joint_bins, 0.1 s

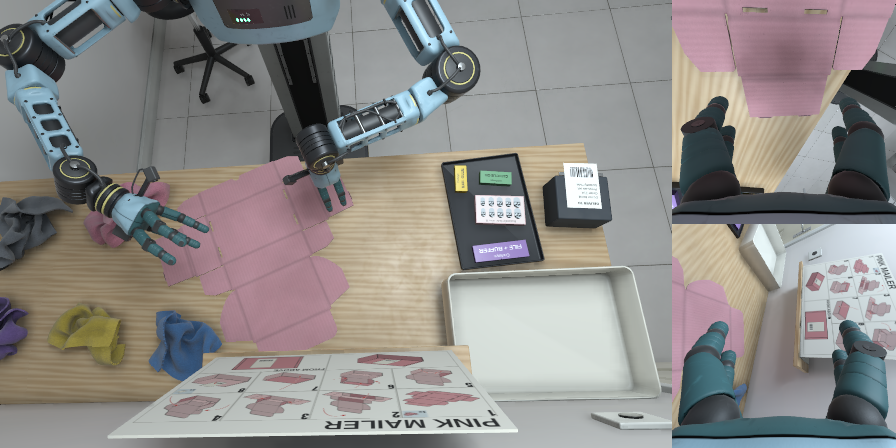R joints 86 61 -87 94 -38 32 139, 609 -144 1113, 49 82 -31, 42 10 90, 112, tips 19 -66 131, 19 66 131, -19 66 131, -19 -66 131. L joints 64 36 -76 106 74 -94 89, 414 95 891, -8 -3 -100, -93 -36 9, 112, tips 19 66 131, 19 -66 131, -19 -66 131, -19 66 131. Torso joints 711. Base. Camera 783 187 1793, -27 -7 -96, 3 100 -9

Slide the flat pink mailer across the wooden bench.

131 127 126 128 129 131 130 255 128 128 128 128 128 128 128 128 128 128 128 128 128 128 128 128 128 128 128 255 128 128 128 128 128 128 128 128 128 128 128 128 128 128 128 128
